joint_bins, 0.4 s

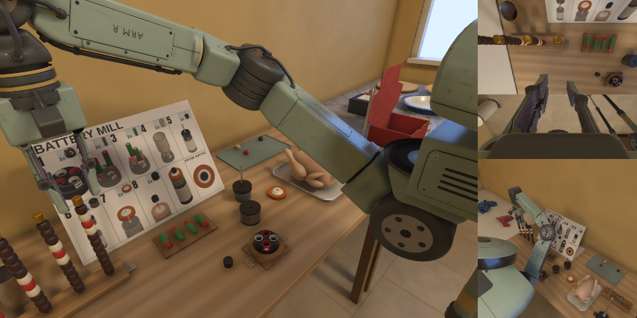R joints -8 121 -75 73 -63 111 -91, 559 405 287, 0 0 -100, 1 -100 0, 34. Torso joints 580. Base. Camera 153 421 510, 67 -55 -50, -65 -75 -5

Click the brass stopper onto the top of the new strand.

done
